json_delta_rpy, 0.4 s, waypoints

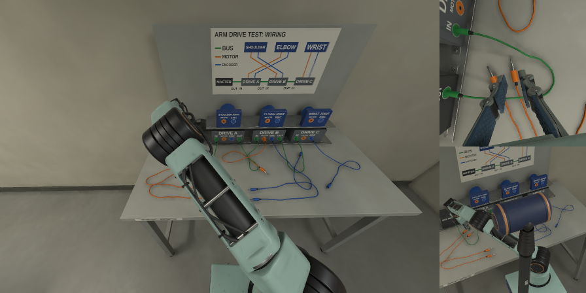R 599 268 90, 15 -29 -95, -88 -48 0, 25. Base. Camera 3 140 662, 74 3 -67, 4 -100 0

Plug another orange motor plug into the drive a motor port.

{"arm": {"position": {"x": -3.1, "y": 2.9, "z": -10.0}, "rotation": {"roll": 0.0, "pitch": 0.0, "yaw": -1.5}}, "base": {"forward": 0.2, "left": 0.0, "turn_left": 0.0}}
